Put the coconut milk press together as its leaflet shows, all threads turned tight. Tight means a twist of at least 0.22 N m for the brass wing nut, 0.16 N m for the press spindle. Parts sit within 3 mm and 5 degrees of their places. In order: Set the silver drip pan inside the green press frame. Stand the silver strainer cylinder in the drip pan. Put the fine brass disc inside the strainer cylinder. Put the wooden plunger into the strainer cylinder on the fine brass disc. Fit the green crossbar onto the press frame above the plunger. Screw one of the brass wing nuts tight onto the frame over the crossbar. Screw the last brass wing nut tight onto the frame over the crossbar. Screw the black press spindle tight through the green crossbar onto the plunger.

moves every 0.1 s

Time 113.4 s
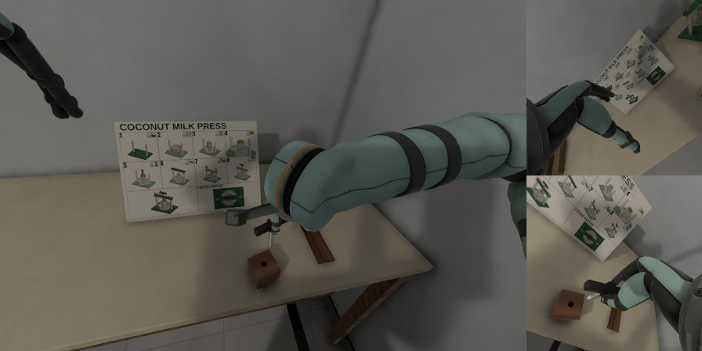C535 R510569311500600500497500600007t512524604i513550605m506537553e585517294 L449515288500600500521500402081t513510603i518411604m503410605e393497229

R528478536500501500500
R529480538500502500500
R529481538
R529482538501501500500
R529483538501501500500
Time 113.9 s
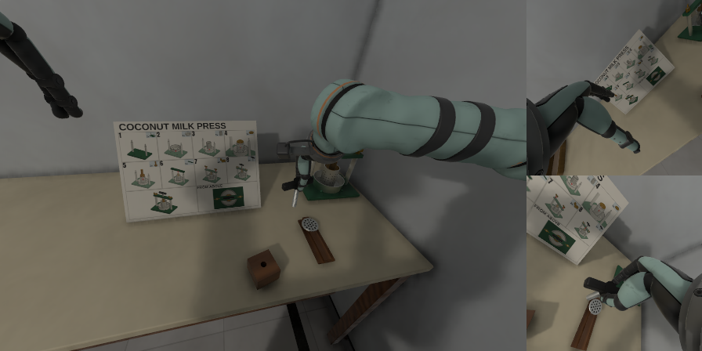C535 R523559330500600499499501600008t514524604i513550605m506538552e597521289 L449515288500600500521500402081t513510603i518411604m503410605e393497228

R529484539501502500500
R529485539
R529486539
R529488538501501500500
R530488539501502500500t501526490
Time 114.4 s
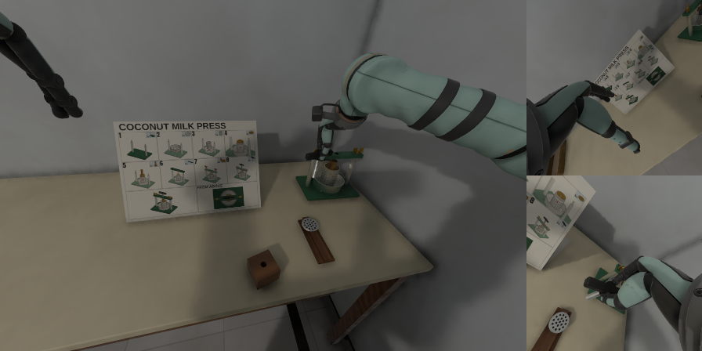C535 R541551354500600499501501600008t515524604i513550605m506538552e600525288 L449515288500600500521500402081t513510603i518411604m503410605e393497228

R530489540
R529491539501501499500
R528492539
R528492540502502500500
R528492540502502500500
